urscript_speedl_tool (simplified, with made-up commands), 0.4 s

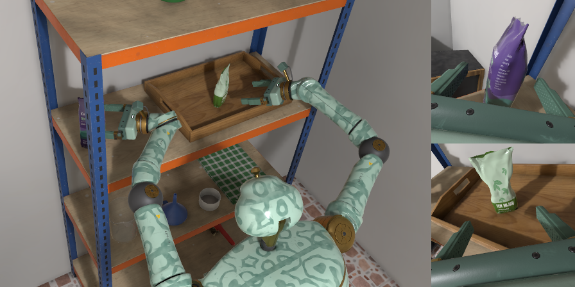R 249 1056 1366, -83 43 35, 39 1 92, 104. L -233 1046 1145, -99 12 9, 9 -1 100, 110. Camera 1157, 8 69 72, 99 -12 0

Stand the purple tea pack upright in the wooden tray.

right: speedl(in_tool([0.000, 0.000, 0.000, 0.00, 0.00, 0.00]), a=5)
right: rq_move(14)
left: speedl(in_tool([-0.015, -0.001, 0.088, 0.00, 0.00, 0.00]), a=5)
left: rq_move(0)
